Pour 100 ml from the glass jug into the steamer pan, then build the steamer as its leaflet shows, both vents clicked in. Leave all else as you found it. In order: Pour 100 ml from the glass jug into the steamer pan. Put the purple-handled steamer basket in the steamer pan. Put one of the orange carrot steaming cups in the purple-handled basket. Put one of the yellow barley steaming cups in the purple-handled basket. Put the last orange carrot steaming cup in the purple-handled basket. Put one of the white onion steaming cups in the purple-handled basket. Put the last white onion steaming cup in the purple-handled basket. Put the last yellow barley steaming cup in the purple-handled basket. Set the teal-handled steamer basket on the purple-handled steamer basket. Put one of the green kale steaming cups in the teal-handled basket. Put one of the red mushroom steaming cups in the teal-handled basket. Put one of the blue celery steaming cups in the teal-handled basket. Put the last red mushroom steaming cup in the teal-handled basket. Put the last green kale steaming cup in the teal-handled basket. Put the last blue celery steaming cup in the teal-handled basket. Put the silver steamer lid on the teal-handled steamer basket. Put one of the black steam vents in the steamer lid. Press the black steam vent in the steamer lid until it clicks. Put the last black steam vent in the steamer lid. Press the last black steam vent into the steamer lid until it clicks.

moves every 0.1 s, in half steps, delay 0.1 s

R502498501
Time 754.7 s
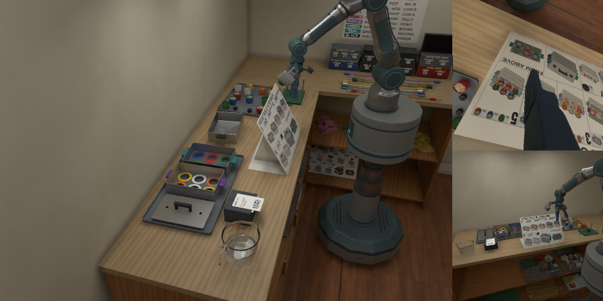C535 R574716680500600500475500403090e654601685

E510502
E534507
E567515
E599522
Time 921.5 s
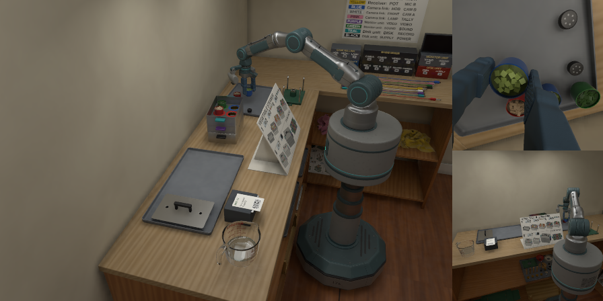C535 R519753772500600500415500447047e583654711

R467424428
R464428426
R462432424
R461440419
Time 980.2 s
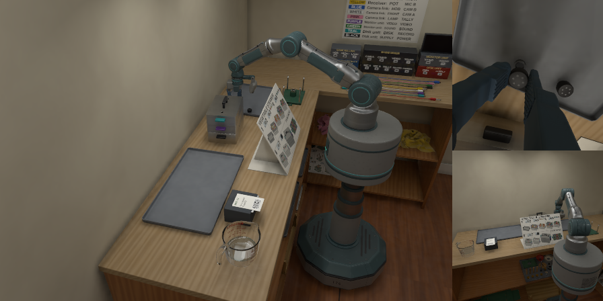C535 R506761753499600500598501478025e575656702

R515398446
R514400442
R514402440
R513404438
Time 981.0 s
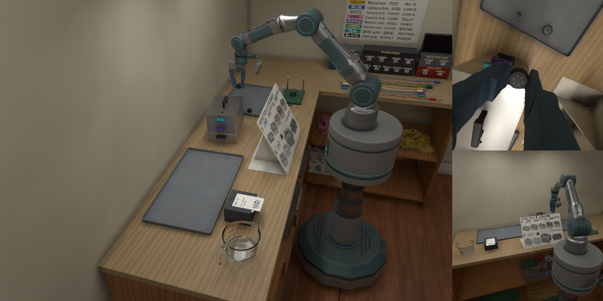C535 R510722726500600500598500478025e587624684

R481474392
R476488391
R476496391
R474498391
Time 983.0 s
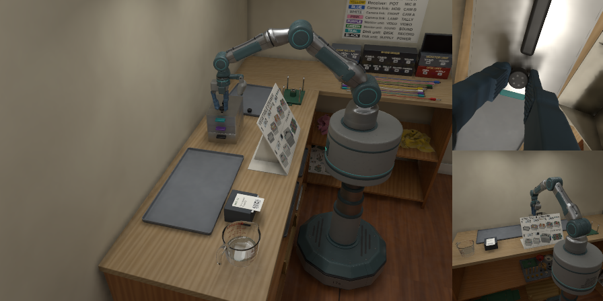C535 R486729677501600500597500478025e574630660

R502508500
R504508501
hold
hold
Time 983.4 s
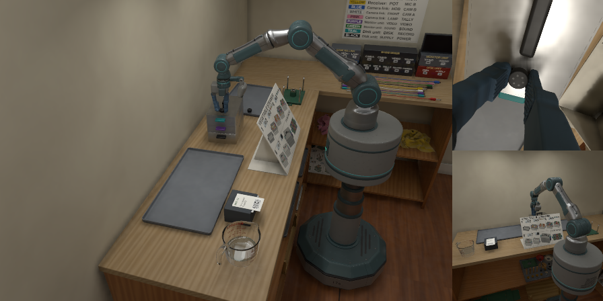C535 R486731677500600500597500478025e573631660

hold
hold
hold
hold
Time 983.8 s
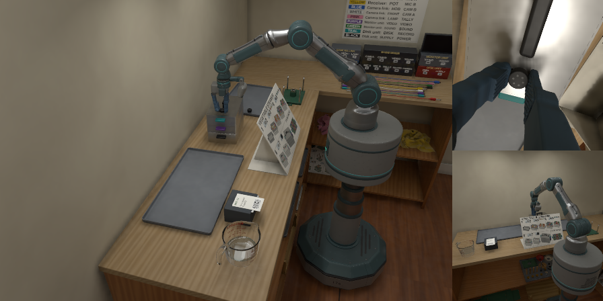C535 R486731677500600500597500478025e573631661

R503498503
hold
hold
hold
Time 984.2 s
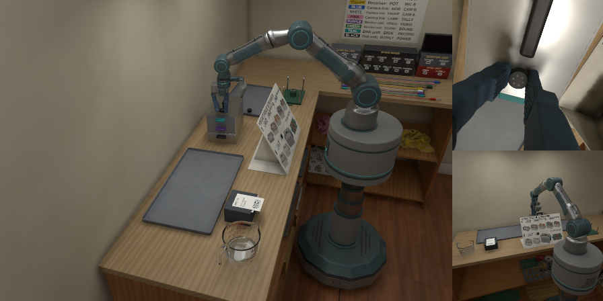C535 R486731677500600500598500478025e573631661

R505498503500500500510
R505498503500500500509
hold
R502496502
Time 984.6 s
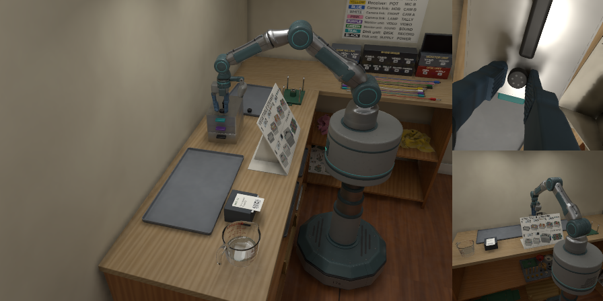C535 R486731677500600500598500478034e573630661

R502494500
R504492499
R506484499
R504474499
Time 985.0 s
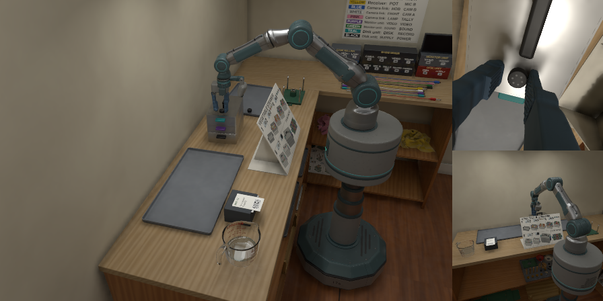C535 R487730677500600500598500478035e574630661

R492472502
R473484506
R469500509500500500477
R483510506
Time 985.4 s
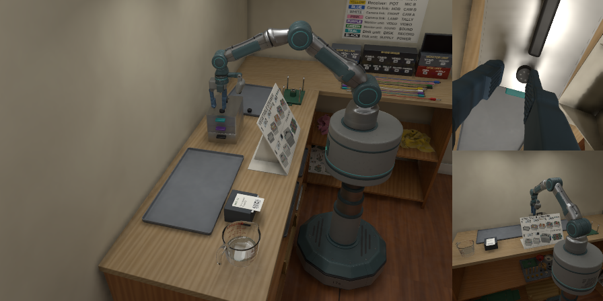C535 R483726678500600500598500478035e573631661

R500514500
R506514499
R504514499
hold
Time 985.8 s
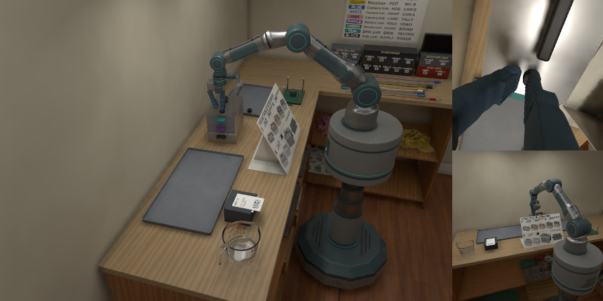C535 R481728678499600500598501478012e571634661

R504506499
R504494499
R504486499
hold
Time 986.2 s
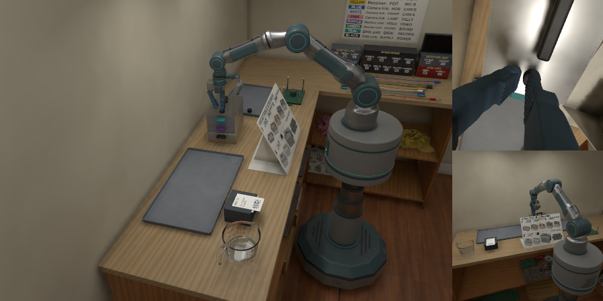C535 R481728678500600500598500478012e571634661

hold
hold
hold
R502500502
R502504502
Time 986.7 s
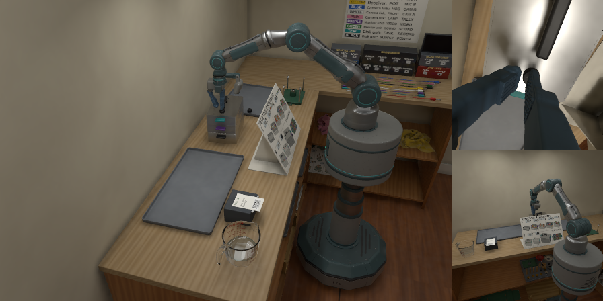C535 R481727678500600500598500478012e571633661

R502508502
R504510499
R504510499
R504514499
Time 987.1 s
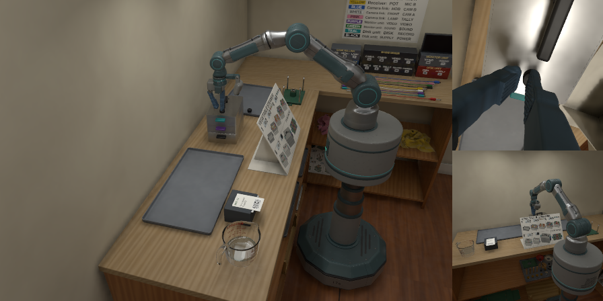C535 R481728678499600500598501478012e571634661

R504518499
R504522499
R504526499
R504530499
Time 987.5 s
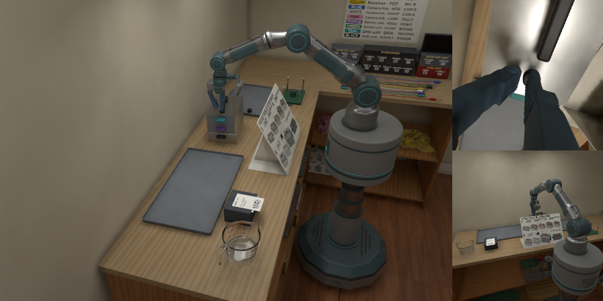C535 R481728678499600500598501478012e570634661

R502498500
hold
hold
hold
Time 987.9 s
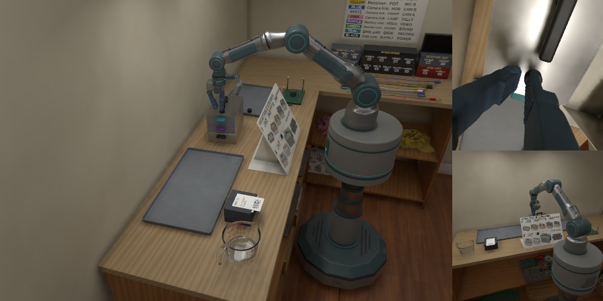C535 R481728678500600500598500478012e570635661

hold
hold
R506494501
R506488501
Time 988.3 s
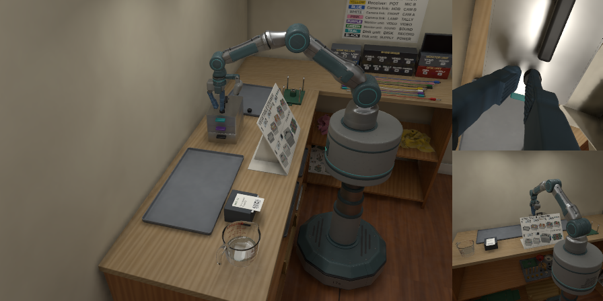C535 R481728678500600500597500478012e571634661

hold
hold
hold
hold
hold
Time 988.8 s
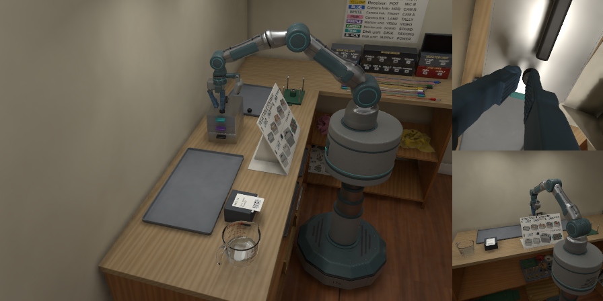C535 R481727678500600500598500478012e571634661

R502492500
R502482502
R508452508
R517428521500500500527
R540438551
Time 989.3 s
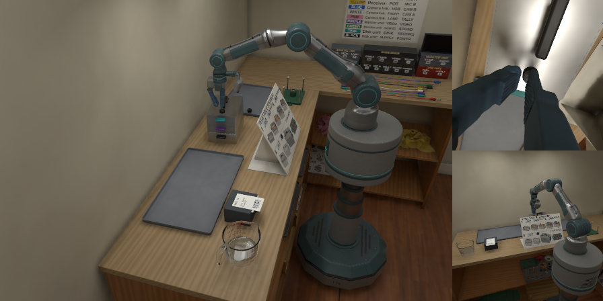C535 R482723679500600500598500478012e572632661

R558470579
R568490594
R568496594
R567498592
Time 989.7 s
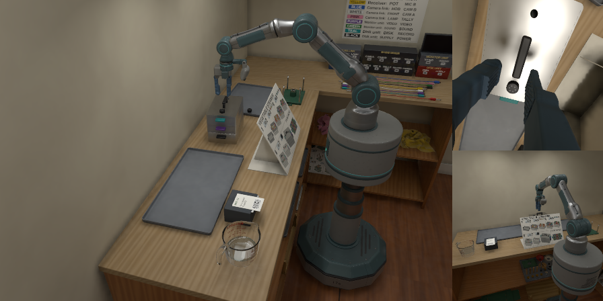C535 R492715693500600500598500478039e580624667

R567498592
R567504592500500498500
R565514590
R561534583
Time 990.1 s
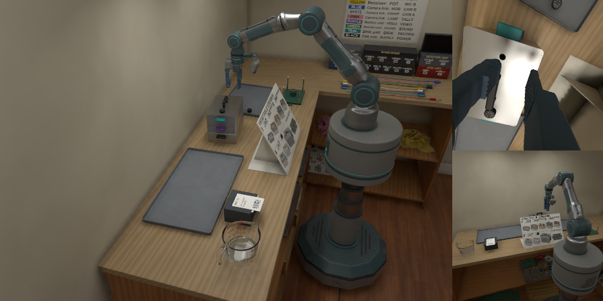C535 R506715713500600499598500478039e588620676

R557554573
R548574561
R540588553
R534594544
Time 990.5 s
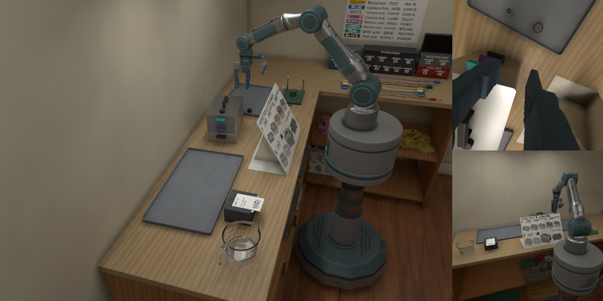C535 R518727730500600499598500478039e591622684

R531596540
R531596540
R531594540
R528580533
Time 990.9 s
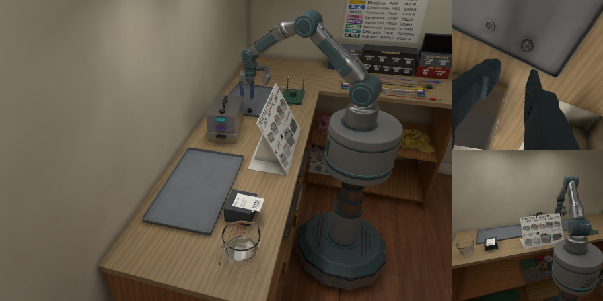C535 R525748740500600499598499478039e588630693

R522562524
R513532512
hold
hold
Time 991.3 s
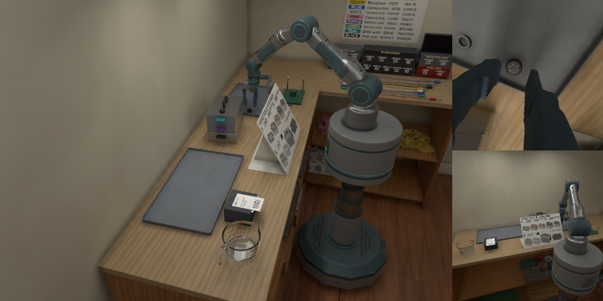C535 R529762746500600499598500478039e586637699

hold
R502498498
R501498496
R501498494
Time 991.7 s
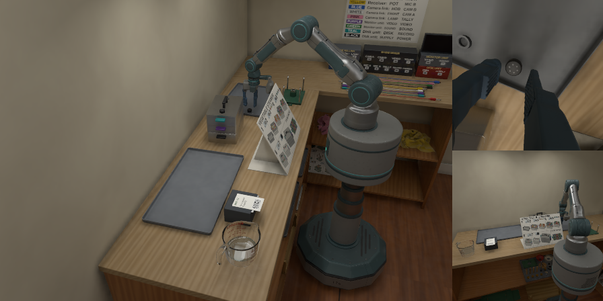C535 R529762746500600500598500478039e586637699

hold
hold
hold
R494518501
R489538505
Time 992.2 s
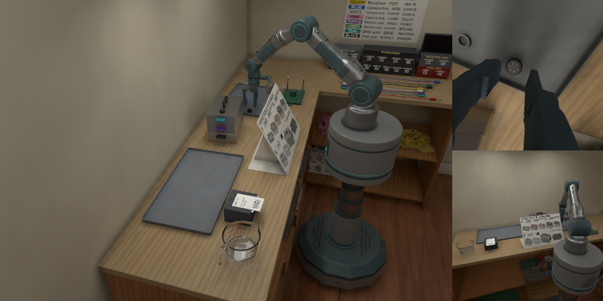C535 R529762745500600500598500478039e586636699

R492542502
R498530498
R498514498500500502500
R496504499
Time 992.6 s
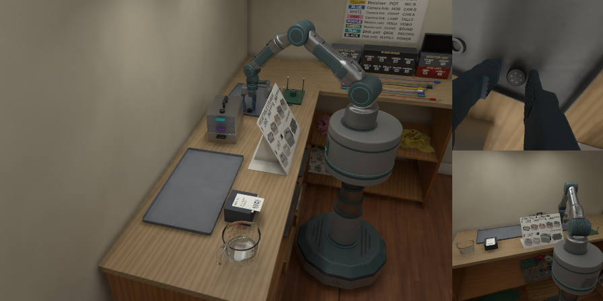C535 R527770746501600500598499478039e583642701

R496498499
hold
hold
R502496498500500500462
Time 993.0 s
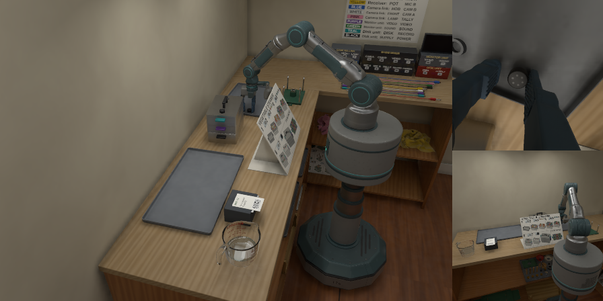C535 R527771746500600500598500478039e582643702

hold
hold
R502498498
hold
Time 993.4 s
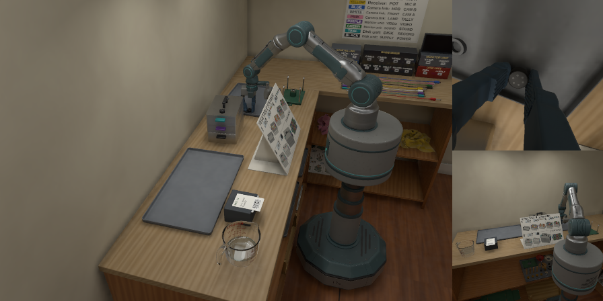C535 R527771746500600499598500478026e582643702

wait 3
R502482498
R499462496
R494434489
R485416479
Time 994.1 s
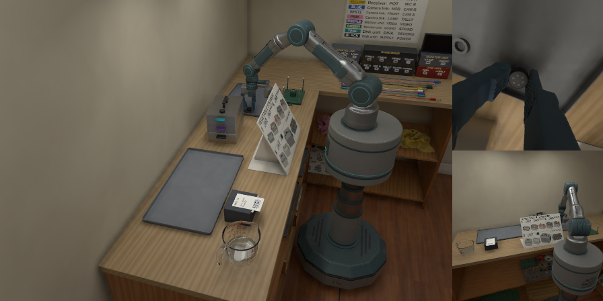C535 R526768746500600500598500478025e583641701

R475408471
R468410466
R467410462
R467412462
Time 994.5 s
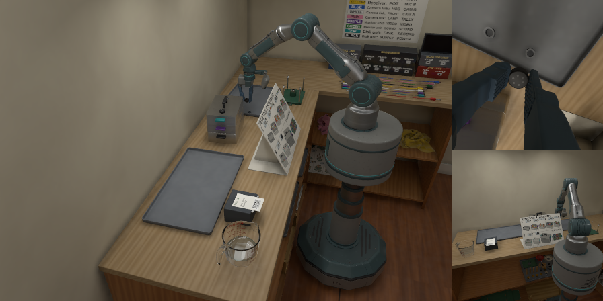C535 R521750741500600500598500478025e586633694

R465414461
R462418457
R454428449
R448440440500500500500
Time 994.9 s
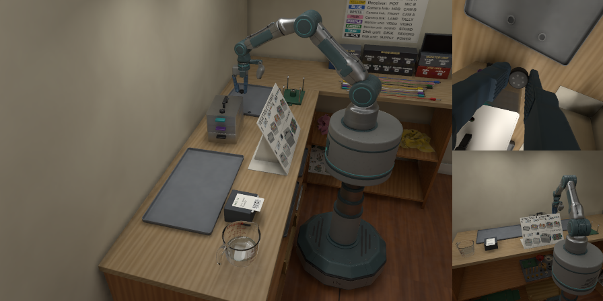C535 R513732733500600500598500478025e587627687

R440460433
R438474432
R445488438
R459494452
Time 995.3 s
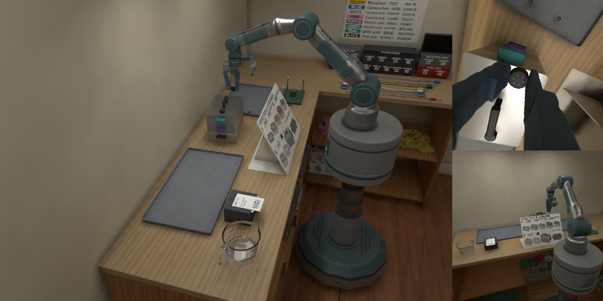C535 R501722719501600500598499478025e582628680

R477498472
hold
hold
hold
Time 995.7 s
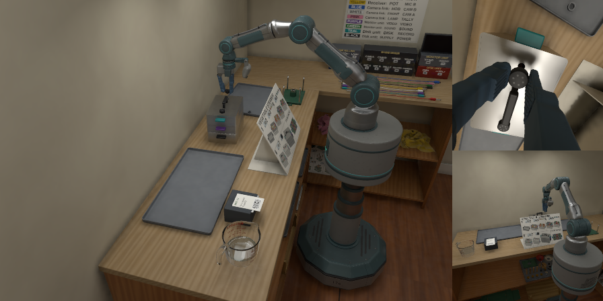C535 R494722713500600500598500478025e578630677

hold
hold
R502510500
R504524499
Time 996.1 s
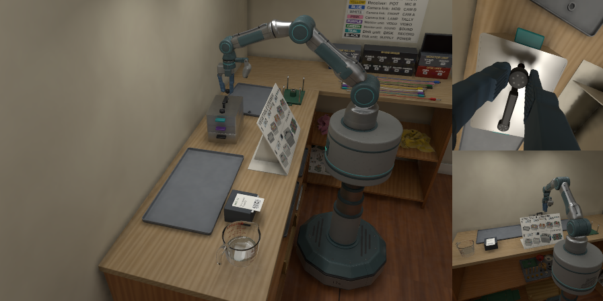C535 R495722713500600500598500478025e579630677

R504532499
R504528499
R503520497
R502512498
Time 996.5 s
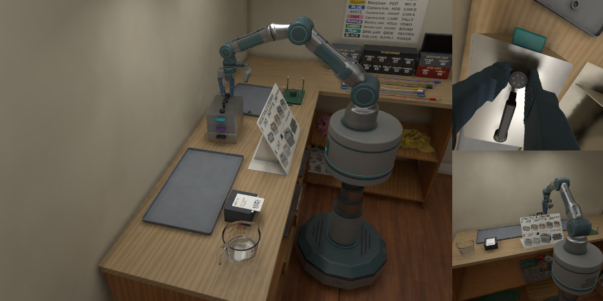C535 R495729713500600499598500478025e577632678

R502508498
R502508500
hold
hold
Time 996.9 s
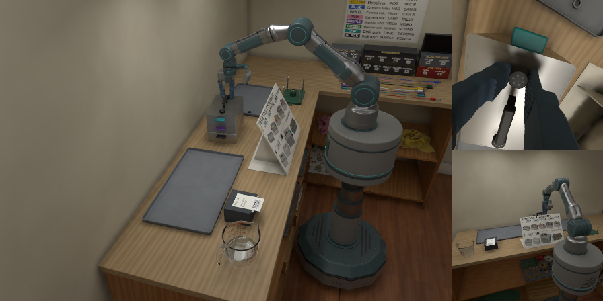C535 R495731713500600500598500478025e577633678

hold
hold
hold
R502498498502500500510
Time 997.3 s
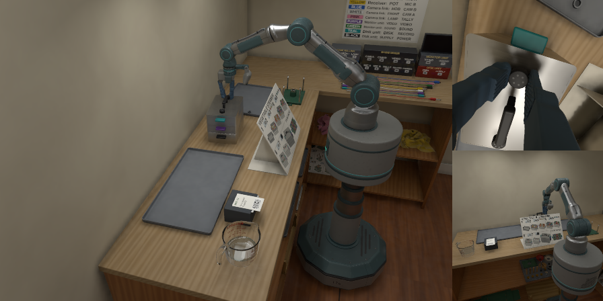C535 R495731713500600500598500478025e577633678

R502498498502500500509
hold
hold
hold
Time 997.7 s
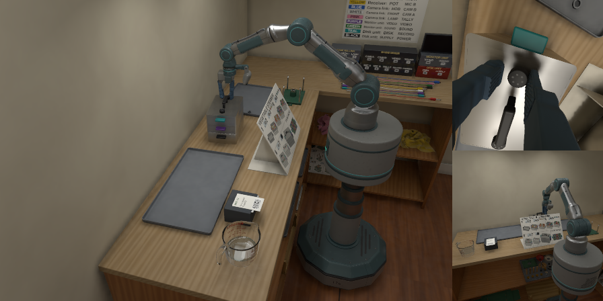C535 R495731713500600500598500478035e576633678

hold
R504496499
R504492499
R504484499
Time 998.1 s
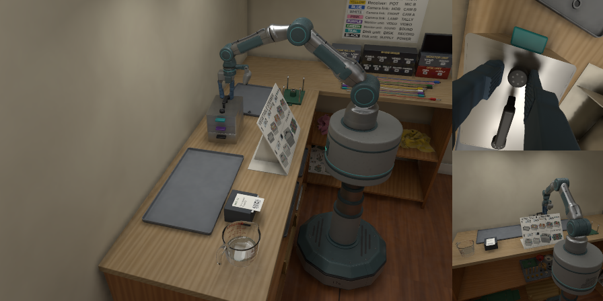C535 R495731713500600500598500478035e577633678

R504474499
R492472502
R475482506
R471500506500500500477
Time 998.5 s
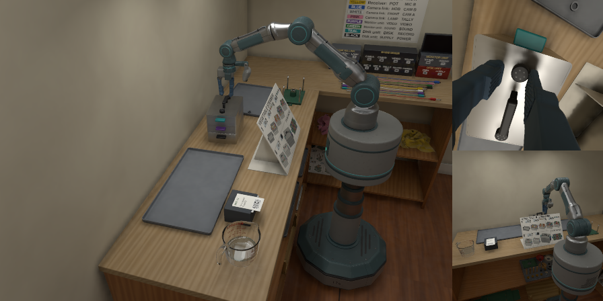C535 R494726713500600500598500478035e577632678

R482514504
R498518500
R503518497
R503522497
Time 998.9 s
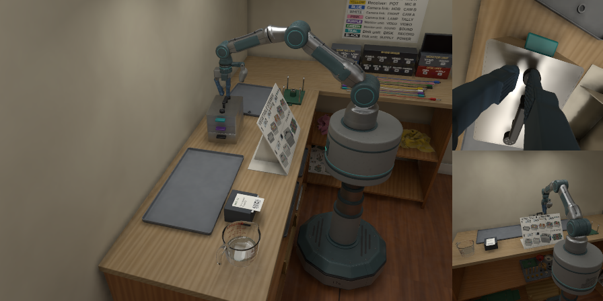C535 R490728714500600501598500478012e574636679

R503522497
R503512497
R503496497
R503488497
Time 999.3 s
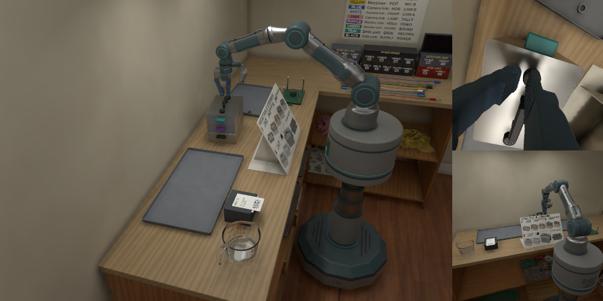C535 R490728714500600500598500478012e574637679

R504486499
R506490499
hold
hold
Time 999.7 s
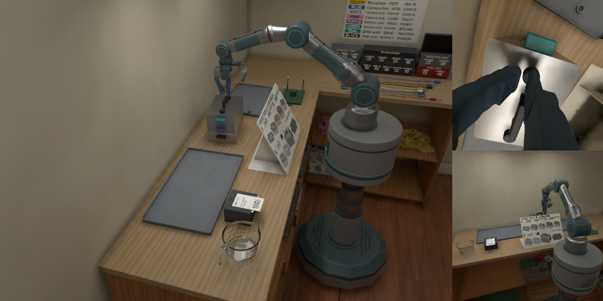C535 R490727714500600500598500478012e574636679

R502484498
R505466497
R525440490
R545422482500500502540
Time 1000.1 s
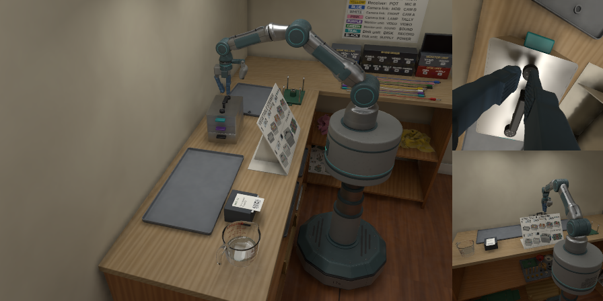C535 R491723714500600500598500478012e575634678

R564414474500500500540
R573420470500500500540
R577428469500500498537
R581436468
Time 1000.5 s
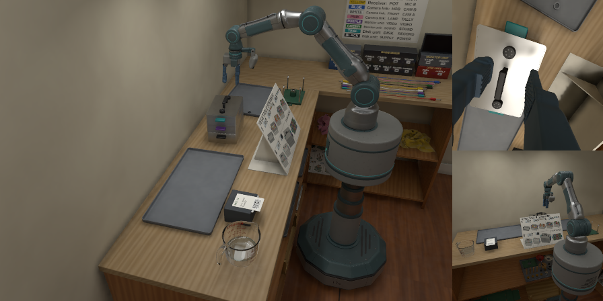C535 R504706708499600501598501478051e588619673

R579452468
R571470470
R545484482
hold
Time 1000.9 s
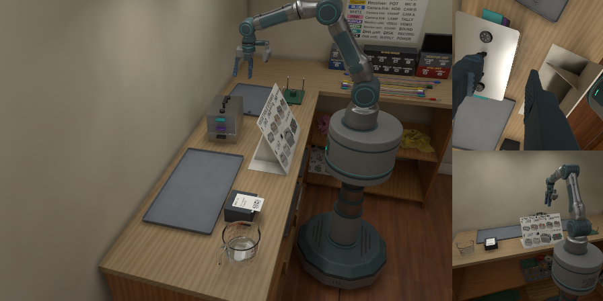C535 R520697702499600501598501478060e603607667

hold
hold
R503498497
hold
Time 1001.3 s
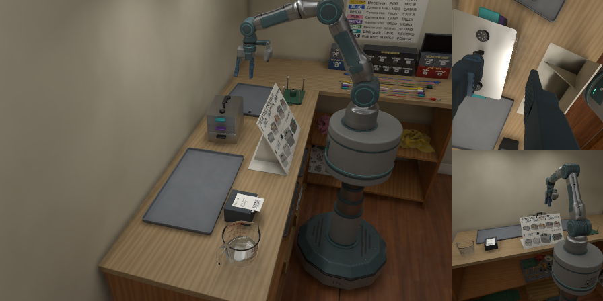C535 R520697702500600500598500478060e604606666

hold
hold
hold
hold
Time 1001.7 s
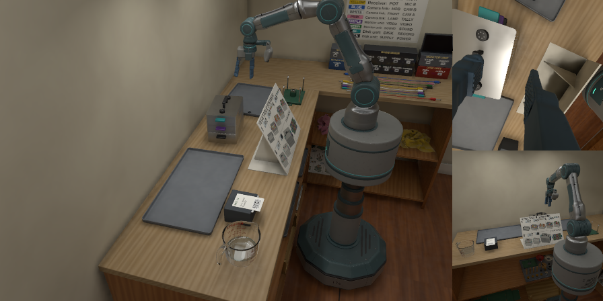C535 R520697702500600500598500478060e604606666

hold
hold
hold
hold
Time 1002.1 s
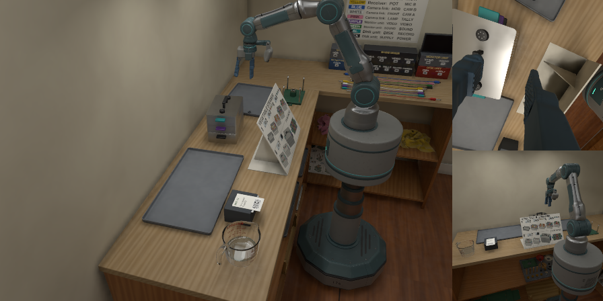C535 R520697702500600500598500478060e604606666

done
